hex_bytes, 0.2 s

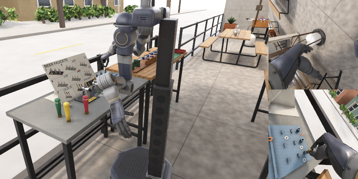R -272 599 1845, 0 100 0, -98 0 -18, 0, tips 15 37 124, 16 56 126, 7 44 66, -10 41 58, -21 41 53. L -12 544 779, 68 69 23, 21 -49 84, 96, tips 15 12 123, 21 -106 124, 4 -106 125, -13 -107 122, -28 -104 102. Base. Camera 682, 1 42 91, 100 -3 0

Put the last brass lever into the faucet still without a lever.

84080172E800800800FF4800800800800800800800800800800800800800800800800800800800800800000800800800800800800800800800800800800800800800800800800
